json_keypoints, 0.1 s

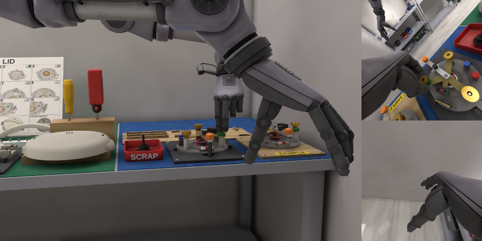R 623 -9 113, 0 0 -100, 100 0 0, 96, tips 15 -12 123, 26 105 124, 5 106 125, -16 106 122, -40 102 103. L 434 450 68, 2 1 -100, -16 99 1, 18, tips 14 -29 124, 22 -63 126, 5 -60 125, -12 -43 56, -28 -40 51. Base. Camera 627 -523 253, -30 94 -17, 95 30 -1
{"right": {"points": [623.1, -8.5, 233.5, 565.4, -8.7, 113.4, 681.4, -8.7, 113.6], "thumb": [15.0, -12.0, 123.1], "index": [25.9, 105.4, 124.4], "middle": [5.0, 106.3, 125.3], "ring": [-16.1, 106.2, 121.7], "little": [-39.7, 102.0, 103.2]}, "left": {"points": [432.3, 449.2, 187.7, 431.0, 469.0, 67.9, 437.2, 431.3, 67.6], "thumb": [14.0, -28.5, 123.9], "index": [21.9, -63.2, 125.5], "middle": [5.0, -60.1, 125.1], "ring": [-11.8, -42.6, 55.6], "little": [-27.8, -40.4, 50.5]}, "base": [0.0, 0.0, 0.000]}

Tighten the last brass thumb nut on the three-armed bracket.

{"right": {"points": [622.4, -8.3, 233.0, 564.4, -8.4, 113.0, 680.4, -8.3, 113.0]}, "left": {"points": [431.8, 450.2, 187.0, 434.3, 462.2, 67.1, 429.6, 439.2, 66.9], "thumb": [17.0, -37.9, 121.9], "index": [20.9, -54.0, 123.5], "middle": [5.0, -54.5, 122.9], "ring": [-11.6, -42.7, 55.5], "little": [-27.4, -39.6, 51.1]}, "base": [-0.1, 0.0, 0.000]}
